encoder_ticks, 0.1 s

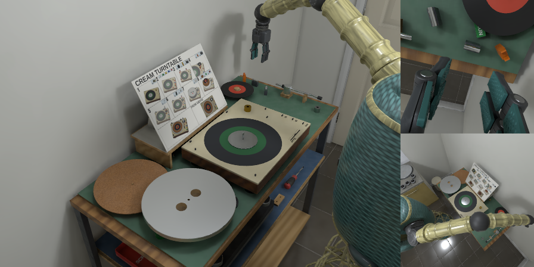R joints 120 24 -20 57 7 -61 -121, 859 -678 179, 0 1 -100, 100 -5 0, 50. Torso joints 719. Base. Camera 19 947 1042, 48 -64 -60, -80 -60 -1
3418,2319,1821,2701,2130,1354,676,50,719,0,0,2048

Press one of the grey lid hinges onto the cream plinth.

3392,2326,1834,2702,2130,1382,675,50,719,0,0,2048
